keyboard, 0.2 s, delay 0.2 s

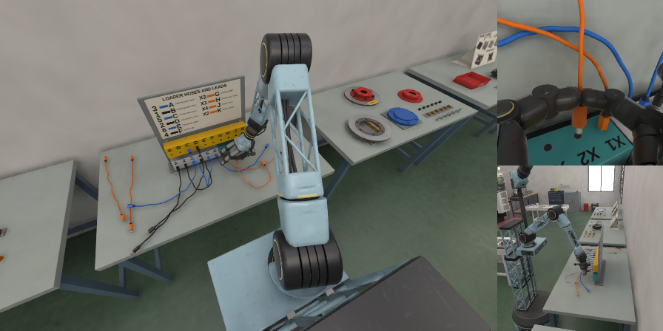R -76 853 731, -44 89 -12, -81 -45 -38, 0, tips 0 -12 158, 30 95 176, 0 9 161, -30 95 176. Base. Camera 914, 0 78 62, 100 0 0

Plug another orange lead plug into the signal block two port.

> w1 thumb 0 -4 4 index 0 -3 1 middle 0 6 7 ring 0 -4 2
